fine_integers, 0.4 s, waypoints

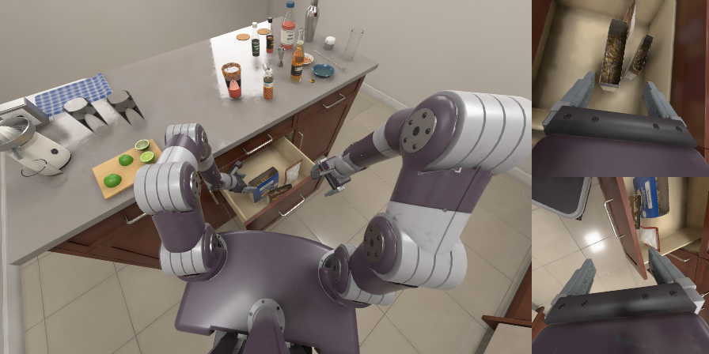R 378 -157 918, 19 18 -97, 78 56 26, 94. L 439 154 728, 46 -47 -76, -70 -71 1, 86. Camera 10 9 1518, 51 7 -86, 13 -99 0
37827,-15658,91753,13769,27017,3774,9400,43887,15392,72833,25080,-10273,9248,8629

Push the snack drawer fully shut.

38834,-15774,85937,6967,27531,1242,9400,38857,17508,80504,24902,-10168,9308,8629
